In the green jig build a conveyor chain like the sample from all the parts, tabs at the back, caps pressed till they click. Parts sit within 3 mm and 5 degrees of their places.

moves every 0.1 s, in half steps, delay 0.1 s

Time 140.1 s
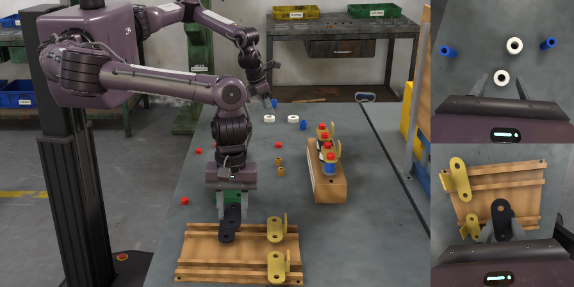C524 R505646489500600499401500510039e434557484 L548657677534594505515500401062e473566722

R501482605e526478518
R501484605e526482518
R501486605e531474525
R501484602e538478530
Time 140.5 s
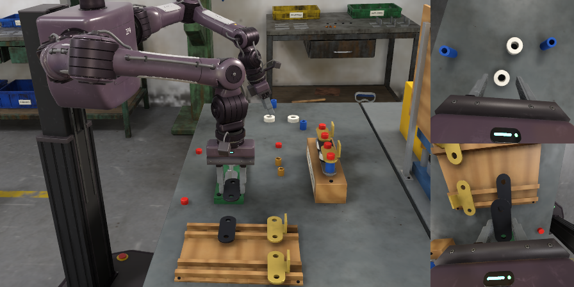C524 R506643512500600500401500510039e439551489 L548657678534594505515500401062e473566722

R501482602e541484532
R501484605e543482536
R501484605e545474546
R501484602e546478549
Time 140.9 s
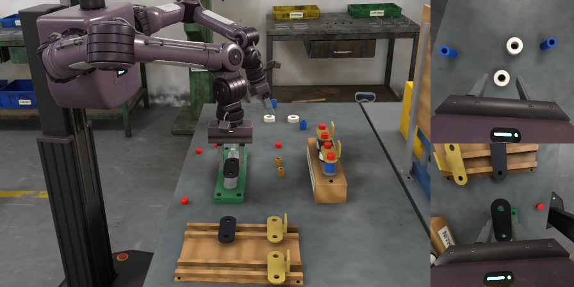C524 R507640536500600500401500510039e448546497 L548657678534594505515500401062e473566722

R501484602e547490550
R502484604e547484557
R499486604e543474568
R499494598e540486565
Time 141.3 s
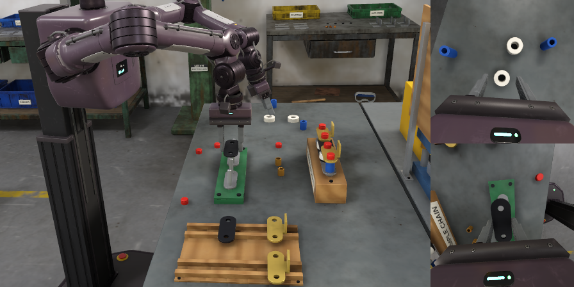C524 R508637559500600500401500510039e458542509 L548657678534594505515500401062e473566722

R499522573
R501548544
R499548517
R498534503
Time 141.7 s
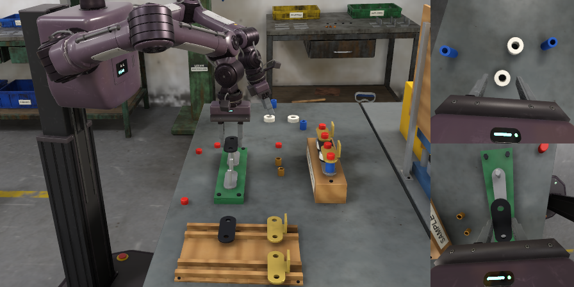C524 R508645570499600499401500510039e465546517 L548657678534594505515500401062e473566722

hold
R496502499
hold
hold
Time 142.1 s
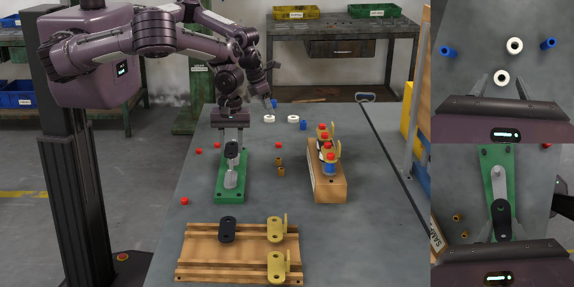C524 R508647571500600500401500510039e465548517 L548657678534594505515500401062e473566722

hold
hold
R498498496
R497498495
hold
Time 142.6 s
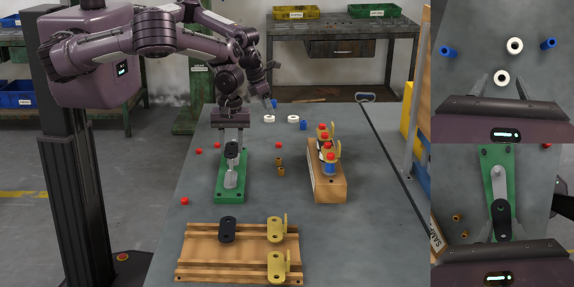C524 R508647570500600500401500510039e465548517 L548657678534594505515500401062e473566722

hold
R498498499
hold
R498500499
R497506500
R497510500
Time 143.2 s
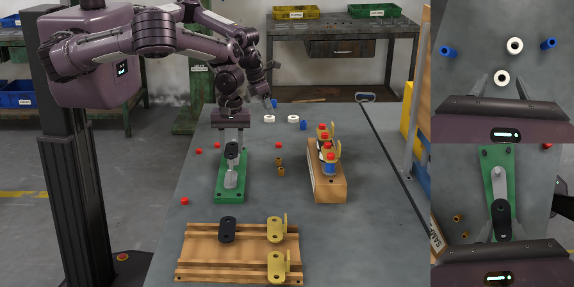C524 R508647570500600500401500510039e465548517 L548657678534594505515500401062e473566722

R498510499
R498508499
R498508499
R498506499
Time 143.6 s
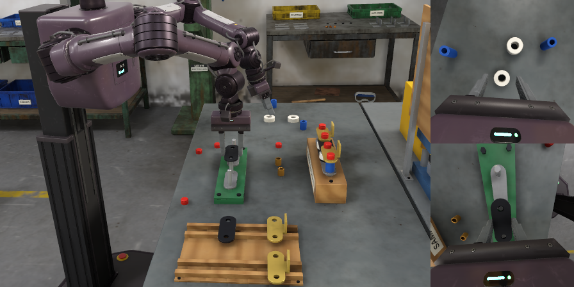C524 R508650570500600500401500510039e466550517 L548657678534594505515500401062e473566722

hold
hold
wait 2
R497506500
R497516500
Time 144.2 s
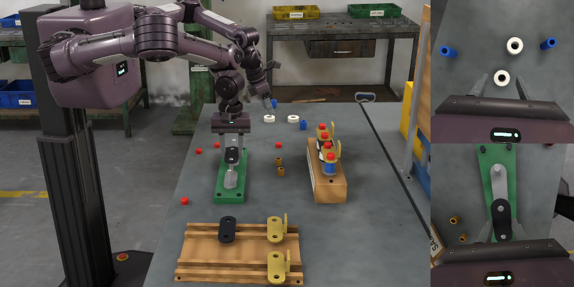C524 R508651570500600500401500510039e466550518 L548657678534594505515500401062e473566722

R497530498
R498538499
R498534499e508516509
R498522499
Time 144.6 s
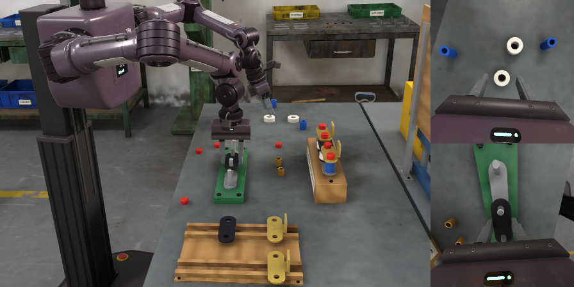C524 R508658570500600500401500510039e467554519 L548657678534594505515500401062e473566722

R498512499
R497508498500500500513
hold
hold
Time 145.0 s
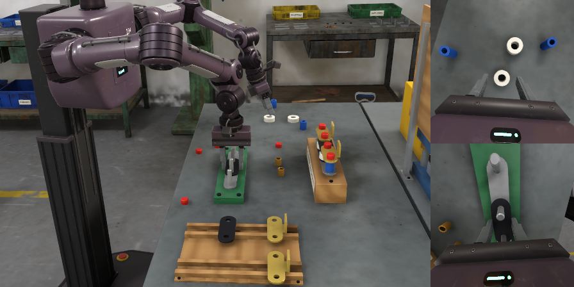C524 R508661570500600500401500510039e468555519 L548657678534594505515500401062e473566722

hold
hold
hold
R497496500
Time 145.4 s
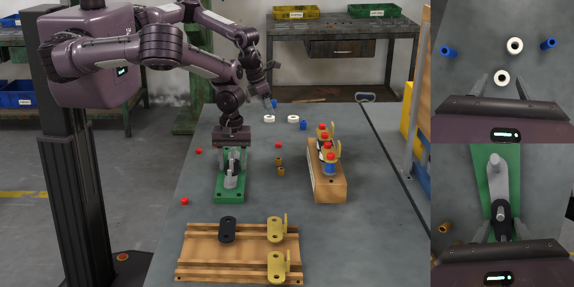C524 R508661570500600500401500510052e468555519 L548657678534594505515500401062e473566722

R497486500
R498470499
R498442499
R498420499500500500487
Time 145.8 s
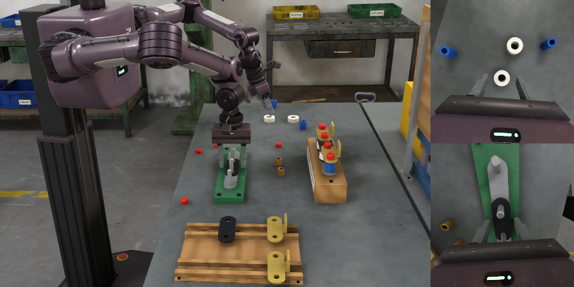C524 R508656570500600500401500510052e467552518 L548657678534594505515500401062e473566722

R504416501498496499500e488452503
R511426506498490499500e493456515
R513454506496480499500 L498498499
R515480504496470499500
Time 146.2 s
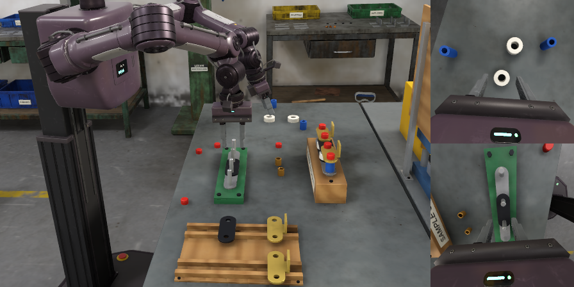C524 R510640571501600499400501505039e465543520 L548657678534594505515500401062e473566722

R515494504494466498500
R515498504494464498500
R516498505494464498500
R518500506495464496500
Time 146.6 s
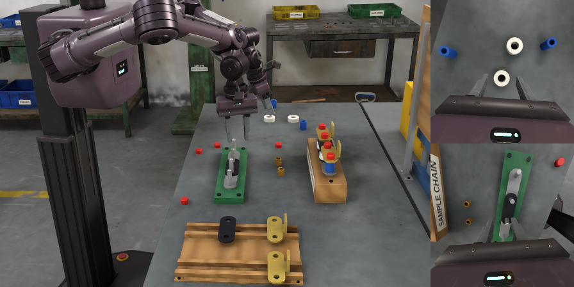C524 R514638572502600495402501478039e466541525 L548657678534594505515500401062e473566722

R521502506494466495500
R521502506492466497500
R521502506494464498500e507492533
R519502508495464496500
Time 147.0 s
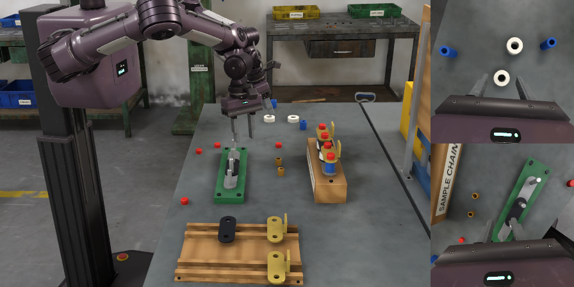C524 R519639574507599491412502453039e467539531 L548657678534594505515500401062e473566722

R519502508495464496500
R519504508494466498500
R521502506495466496500
R521502506495464496500
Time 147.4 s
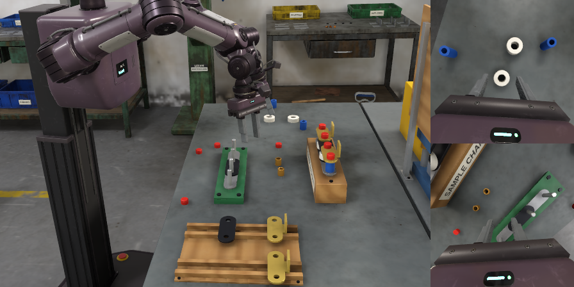C524 R524640576511599489428500431039e468538536 L548657678534594505515500401062e473566722

R521502506497464495500
R521502509498464493500
R521502509499466492500
R521502509499466492500
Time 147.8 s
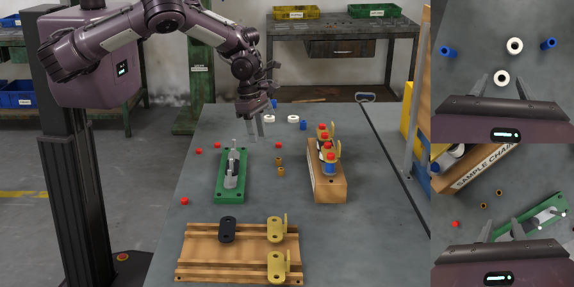C524 R530641578518598491449501414039e468538538 L548657678534594505515500401062e473566722

R521502509498464493500e501498511
R523502510499464494500e501498511
R521500512501466493500
R520502511499466492500e504510498
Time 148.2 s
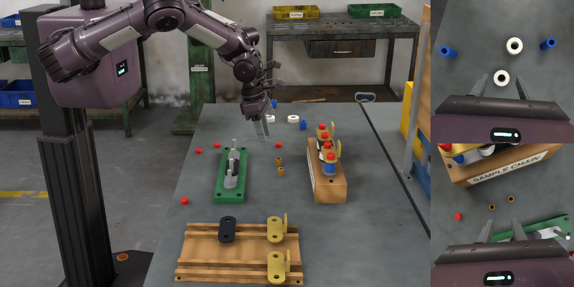C524 R535642580524597495475502403039e468537539 L548657678534594505515500401062e473566722

R518502509499464492500e506518492
R518504509499464494500e506518492
R518504509499466494500e506518492
R517506508501466493500e506518489
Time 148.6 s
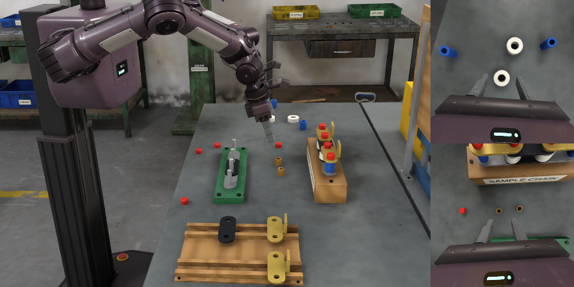C524 R540642583530596502502501400039e469540537 L548657677534594505515500401062e473566722

R512508507499464492500e505516491
R511514506498468493500
R511536506500480497500
R512554507501492498500e520552511
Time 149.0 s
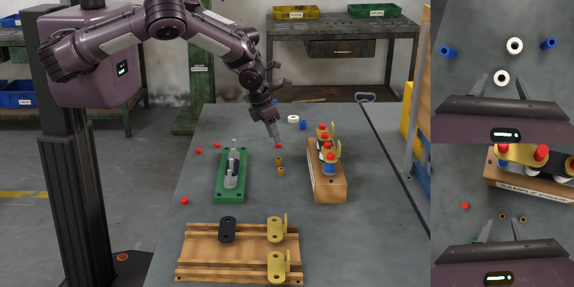C524 R543646584533594508526500403039e470543536 L548657678534594505515500401062e473566722

R508552503e518556504
R501536498e510538500
R497514498e506520502
R496502499
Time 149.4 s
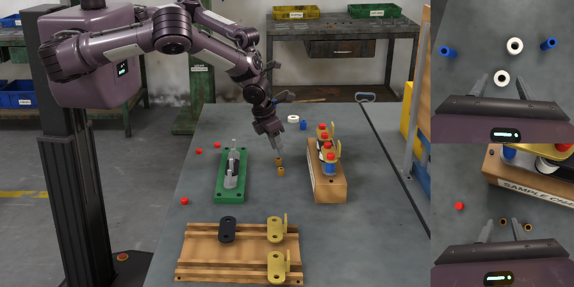C524 R545656585533594509528500404039e473551536 L548657678534594505515500401062e473566722

hold
hold
hold
hold
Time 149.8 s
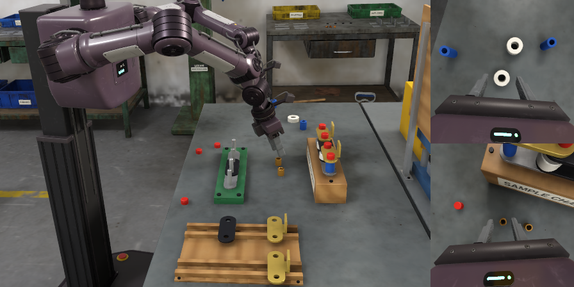C524 R545656585533594510528500404039e473551536 L548657678534594505515500401062e473566722

R497506498
R497514498
R497526498
R497534498
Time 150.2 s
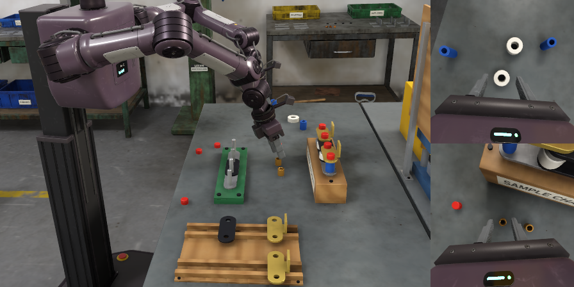C524 R545659585533594510528500404039e473554536 L548657678534594505515500401062e473566722

R496530499e508536503
R497520498e504532495
R497508498
hold
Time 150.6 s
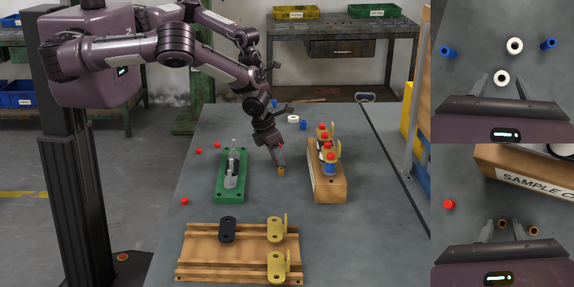C524 R545665585533594509528500404039e474559536 L548657678534594505515500401062e473566722

hold
R498498499500500500461
hold
hold
hold
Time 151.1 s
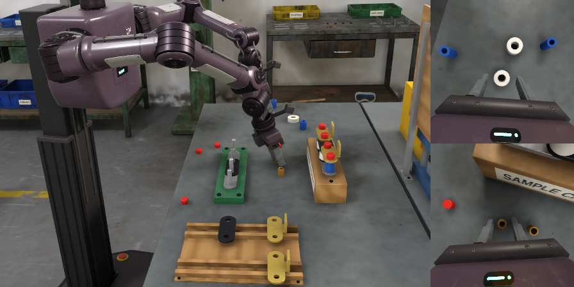C524 R545664585533594509528500404039e474559536 L548657678534594505515500401062e473566722

hold
hold
hold
hold
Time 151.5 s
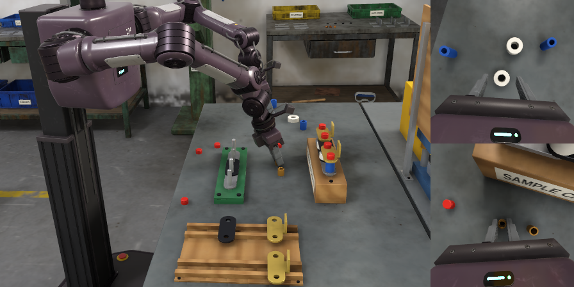C524 R545664585533594509528500404018e474559536 L548657678534594505515500401062e473566722

R496492499
R496480499
R495460496
R491438495
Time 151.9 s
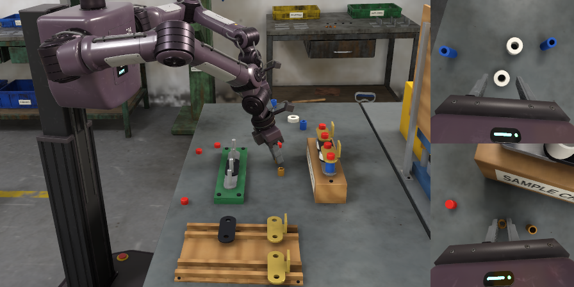C524 R545660585533594510528500404018e473556535 L548657678534594505515500401062e473566722

R474428485
R449434467500504500500
R432444457500508500500
R424454450500508500500
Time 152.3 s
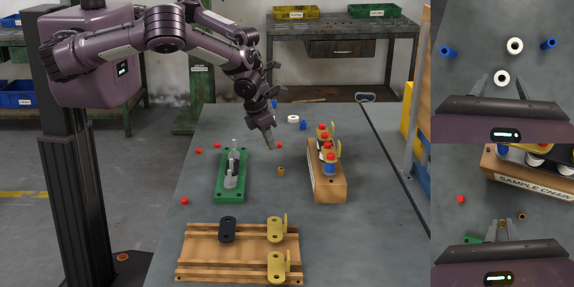C524 R535646579534594509525500403018e467545524 L548657678534594505515500401062e473566722

R422458451500508500500
R420460450499508502500e452464444
R420462450499508502500e448466446
R420464450500508500500e444474445
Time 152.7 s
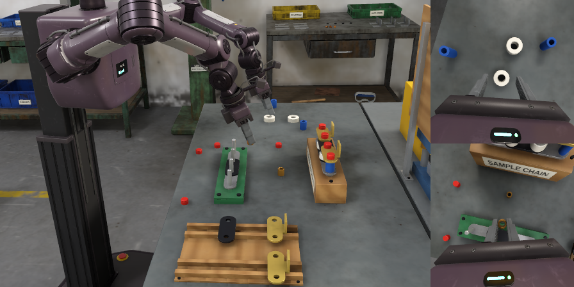C524 R518637568534594506519500402018e456537510 L548657678534594505515500401062e473566722

R431488455500508500500e456490455
R454526468e483512474
R475546483500502503500e505522491
R489540494
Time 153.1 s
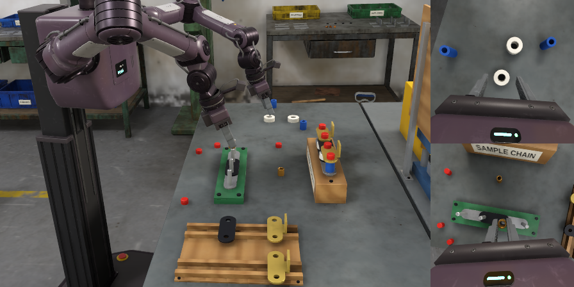C524 R508640562534594505515500401018e450538503 L548657677534594505515500401062e473566722

R497524498
hold
hold
R496498499
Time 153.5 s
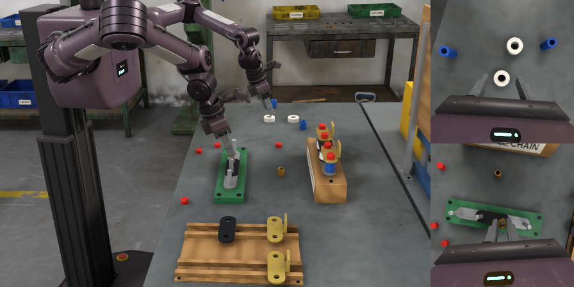C524 R508644561534594505515500401018e451539503 L548657678534594505515500401062e473566722

hold
hold
hold
R500498500
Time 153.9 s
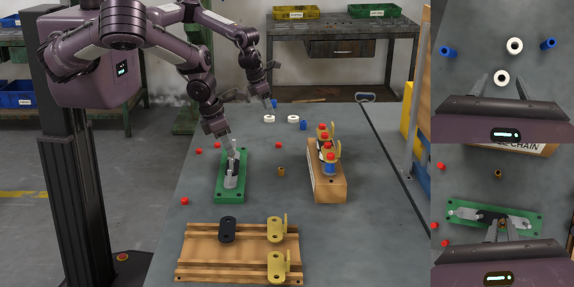C524 R508644562534594505515500401018e451539503 L548657678534594505515500401062e473566722

hold
hold
hold
R498504499
R498510499
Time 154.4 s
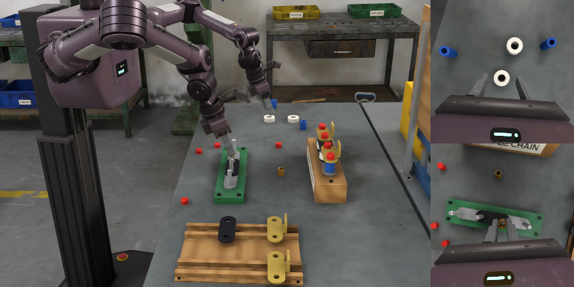C524 R508644562534594505515500401018e452539503 L548657678534594505515500401062e473566722

R498512499
R497512498
R497510498
R498508499
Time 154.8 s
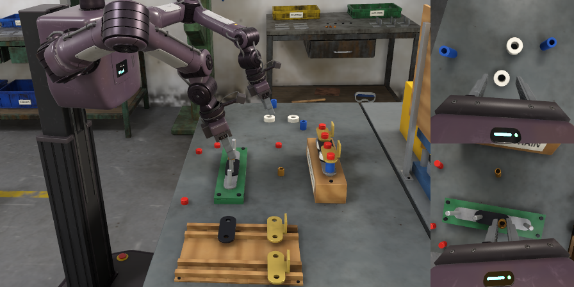C524 R508647562534594505515500401018e453541504 L548657678534594505515500401062e473566722

hold
R497500500
hold
hold
R498506499 L497504500
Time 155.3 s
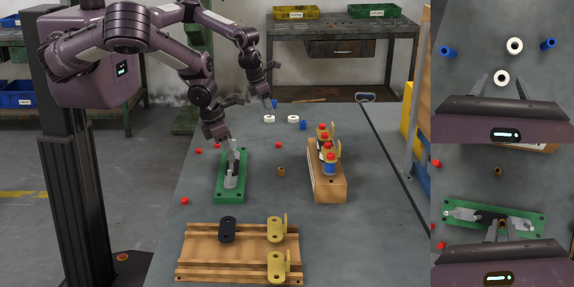C524 R508647562534594505515500401018e453541504 L548657678534594505515500401062e473566722

R498516499e507522495 L497514500
R498526499e511538493 L498526499
R498534499e512536497 L498532499
R500530500e510526500 L497526498
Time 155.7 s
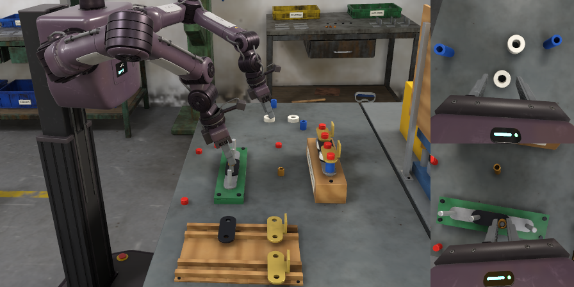C524 R508653562533594505515500401018e455547503 L548662678534594505515500401062e474567721

R499518502 L496516499
R497510500 L497506500
R499506502
R499504502
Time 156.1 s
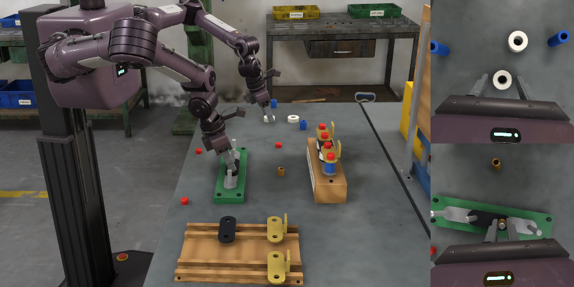C524 R508656562534594505515500401018e456550503 L548665678534594505515500401062e474568721

hold
R499500502501500498513 L498498499500500500460
L498498499500500500460
L498498499500500500460
hold
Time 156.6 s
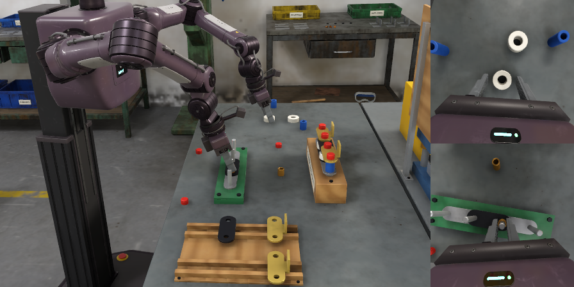C524 R508657562534594505515500401018e456550503 L548665678534594505515500401062e475568721

hold
R497498498 L496498499500500500460
L496498499500500500490
L497498498500500500490
